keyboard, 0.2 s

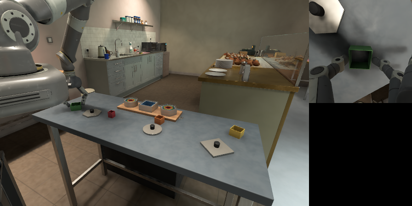R -499 379 930, 0 100 0, -95 0 -32, 60, tips 0 -43 176, 30 124 157, 0 40 178, -30 124 158. Base. Camera 1271, 0 38 93, 100 0 0

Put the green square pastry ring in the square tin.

> x19 thumb 0 1 0 middle 0 -3 0
